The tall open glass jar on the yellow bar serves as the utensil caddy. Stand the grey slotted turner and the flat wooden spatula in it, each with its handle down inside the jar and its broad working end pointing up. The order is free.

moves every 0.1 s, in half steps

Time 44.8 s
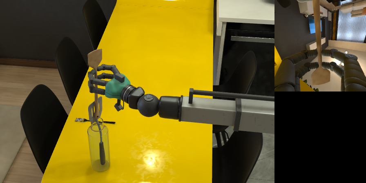C537 R460710558424493564436496424006t518488630i518510630m482510630r482489630e532715514

R496498506500498500500
hold
R504500499
R507500495
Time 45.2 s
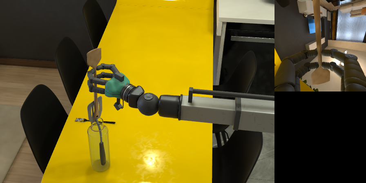C537 R460710558423493564436496423006t518488630i518510630m482510630r482489630e532715515

R506498493t500504497i500494497m500493497
R505498496
R503500497
R504500499500500500500
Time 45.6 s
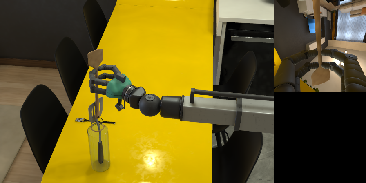C537 R461710557423493564436496423006t518488629i518510630m482510630r482489630e533715514

hold
hold
hold
R500504500
R500516500e498516501
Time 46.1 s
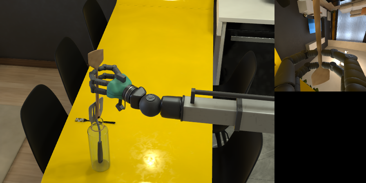C537 R461711557423492564436496423006t518488629i518510630m482510630r482489630e533715514

R500532500e500532500
R498546501e500540500
R500556500e500544500
R500554500e500544500
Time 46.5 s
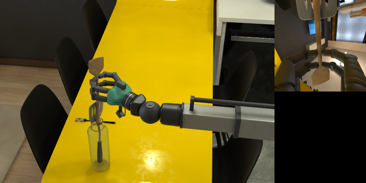C537 R461720557423494564436496423006t518488629i518510630m482510630r482489630e533724514

R500550500e500544500
R500550500e500542500
R500546500e500542500
R500536500e500542500
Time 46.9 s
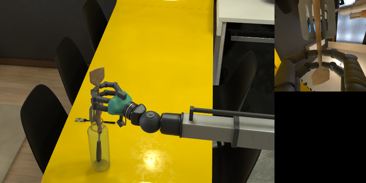C537 R461730557423494564436496423006t518488629i518510630m482510630r482489630e533734514

R500520500e500526500
Rt500503499m500492496
hold
hold
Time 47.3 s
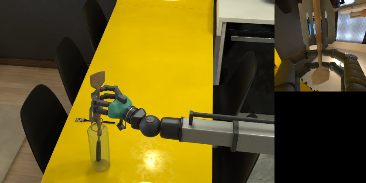C537 R461732557423492564436496423006t518488629i518510630m482510630r482489630e533737514

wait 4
R500502500
R500504500
R500504500
R500504500
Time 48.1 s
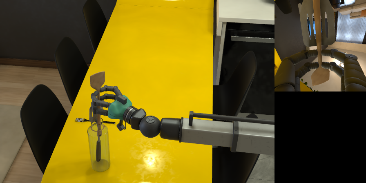C537 R461733557423493564436496423006t518488629i518510630m482510630r482489630e533737513

R500504500e500506500
R500506500e500510500
R500508500e500510500
R500508500e500508500
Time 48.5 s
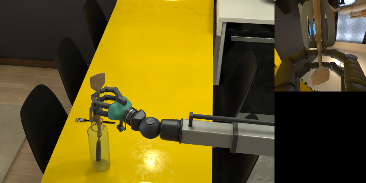C537 R461734557423492564436496423006t518488629i518510630m482510630r482489630e533739513

R500508500e500508500
R500508500e500508500
R500508500e500508500
R500508500e500510500
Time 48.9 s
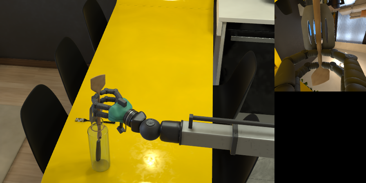C537 R461736557423492564436496423006t518488629i518510630m482510630r482489630e533741513

R500510500e500510500
R500510500t500503499m500492494e500510500
R500510500e500510500
R500510500e500510500
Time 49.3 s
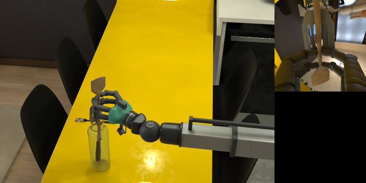C537 R461738557423492564436496423006t518488629i518510630m482510630r482489630e533743513

R500510500e500510500
R500510500e500510500
R500510500e500510500
R500510500e500510500
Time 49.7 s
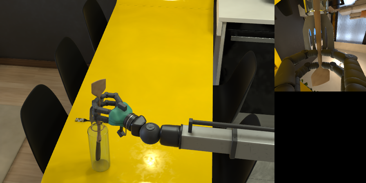C537 R461741557423492564436496423006t518488630i518510630m482510630r482489630e533745513

R500510500e498510501
R500510500e500510500
R500510500e498510501
R500508500e498510501
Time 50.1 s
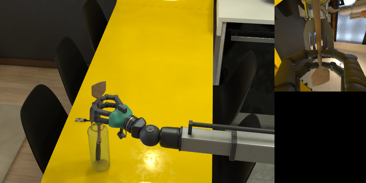C537 R461743557423492564436496423006t518488630i518510630m482510630r482489630e533747513

R500508500e498508501
R500508500e498508501
R500508500e500508500
R500508500e500508500
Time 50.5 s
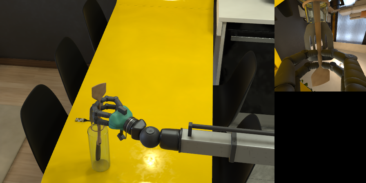C537 R461745557423492564436496423006t518488630i518510630m482510630r482489630e533749513

R500506500e500508500
R500506500e500506500
R500506500e500506500
hold
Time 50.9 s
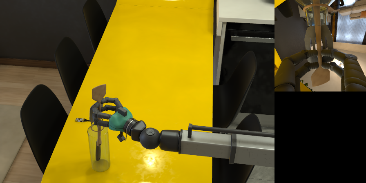C537 R461746557423492564436496423006t518488630i518509630m482510630r482489630e533751513

R501504502
hold
R500502500
hold
hold
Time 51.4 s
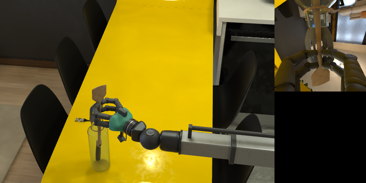C537 R461747557423493564436496423006t518488630i518509630m482510630r482489630e533751513

hold
R497500503
R493500505
hold
R496500501
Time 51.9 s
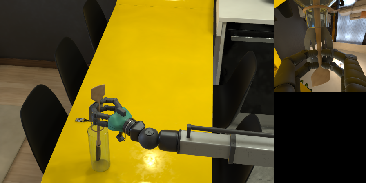C537 R460747558423493564436496423006t518488630i518510630m482510630r482489630e532751514

hold
hold
hold
Rt500494502i500504503m500492496
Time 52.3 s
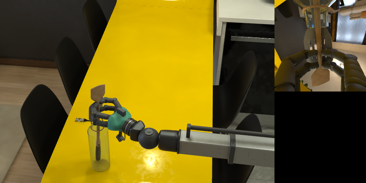C537 R460747558423493564436496423006t518488630i518510630m482510630r482489630e532751514

Rt500493502i500504501m500495497r500505498
Rt500493502i500505502
Rt500492502i500505502m500495497
Rt500495501i500505502
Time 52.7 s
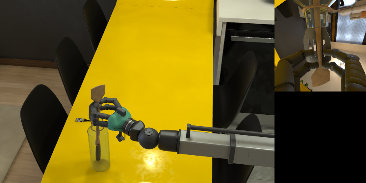C537 R460747558423493564436496423020t518478632i518515632m482510630r482489630e532751514

Rt500497501i500505502
Rt500499501i500505502m500497498r500503498
Rt500497504i500505502
Rt500496504i500505502
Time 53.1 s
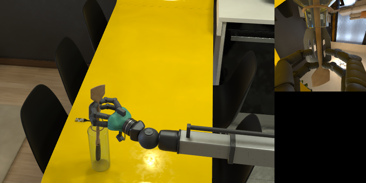C537 R460747558423493564436496423029t518475635i518521634m482511630r482489630e532751514

Rt500496504i500505502m500496498r500503499
Rt500495503i500505502
Rt500495503i500505501
Rt500490503i500498501
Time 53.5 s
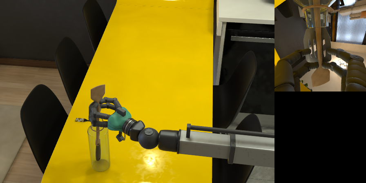C537 R460747558423493564436496423041t518469639i518526636m482511630r482489630e532751514

Rt500495503i500505501
Rt500495502i500505501
Rt500496502i500505501
Rt500495502i500505501
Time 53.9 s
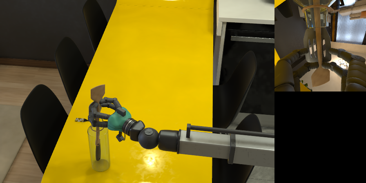C537 R460747558423493564436496423052t518462642i518530638m482511630r482489630e532751514

Rt500495502i500505501
Rt500495502i500505501
Rt500495502i500505501
Rt500494502i500506501
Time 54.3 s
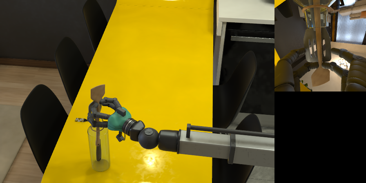C537 R460747558423493564436496423065t518455645i518536639m482511630r482489630e532751514

Rt500494501
Rt500493501i500506500
hold
hold
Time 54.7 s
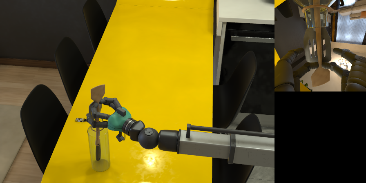C537 R460747558423493564436496423078t518448646i518541639m482511630r482489630e532751514

R501504502
R501516502e500518500
R500534500e500532500
R499548498e499542498
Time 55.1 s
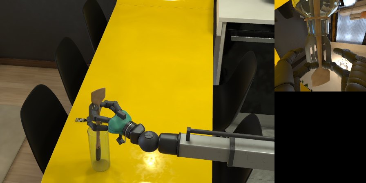C537 R460752558423493564436496423079t518447646i518542639m482511630r482489630e532755514

R500554500e500544500
R500556500e500544500
R500552500e500544500
R500548500e500542500
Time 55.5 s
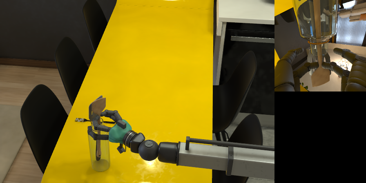C537 R460763558423494564436496423079t518447646i518542639m482511630r482489630e532765514

R500540500e500542500
R500528500e500534500
hold
hold
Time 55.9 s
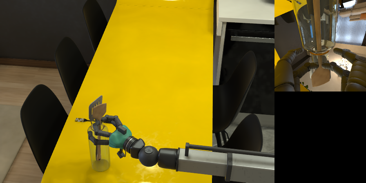C537 R460768558423492564436496423079t518447646i518542639m482511630r482489630e532772514

hold
hold
Rt500496499i500498501m500505502r500495502
Rm500503500r500497500
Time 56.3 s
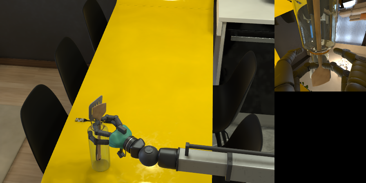C537 R460767558423493564436496423080t518445646i518542639m482512631r482487631e532772514

Rm500505502r500495502
Rt500497499i500501501m500505502r500495502
Rm500505502r500495502
Rm500505502r500495502
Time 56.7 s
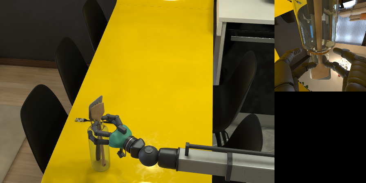C537 R460767558423493564436496423084t518442645i518542641m482518633r482482633e532772514

Rt500501500i500501501m500505502r500495502
Rt500501500i500501501m500505502r500495502
Rt500499501i500502501m500505502r500495502
Rt500497501i500502501m500505502r500495502
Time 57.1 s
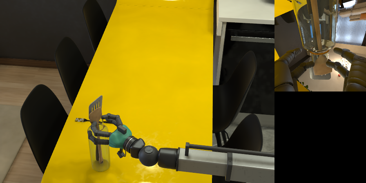C537 R460767558423493564436496423086t518442645i518543642m482524635r482476635e532772514

Rt500496501i500502501m500505502r500495502
Rt500496501i500502501m500505502r500495502
Rt500504501i500511505m500520509r500480509
Rt500502500i500515504m500533510r500468510
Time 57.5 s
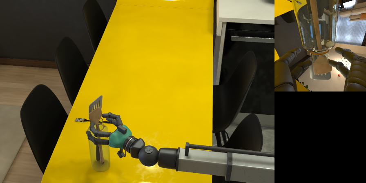C537 R460767558423493564436496423094t518440647i518551645m482536642r482463642e532772514

hold
Rt500499500
hold
hold
hold
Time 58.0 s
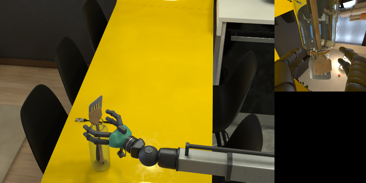C537 R460767558423493564436496423103t518440647i518560646m482560647r482441647e532772514

hold
R502500499
R505500496
R512500491
R524500480
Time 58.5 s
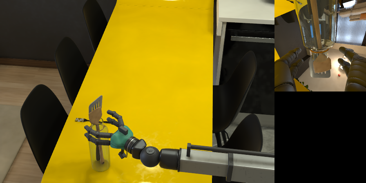C537 R462767556423493564436496423103t518440647i518560646m482560647r482441647e533772513

R541500469
R561500452
R573500441
R570498442
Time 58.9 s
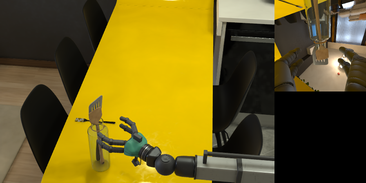C537 R476767545423492564436496423103t518440647i518560646m482560647r482441647e546772505

R557500454
R542500466
R532500477
R519500484
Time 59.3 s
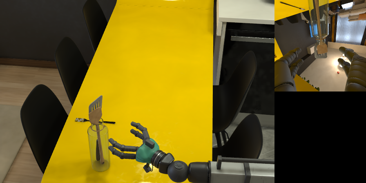C537 R485767539423492564436496423103t518440647i518560646m482560647r482441647e557772498

R509500490
R503500497
hold
hold
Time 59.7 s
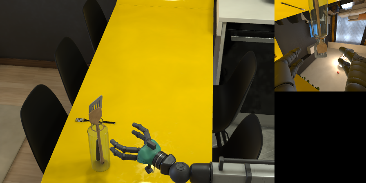C537 R486767538423492564436496423103t518440647i518560646m482560647r482441647e558772496

hold
hold
hold
hold
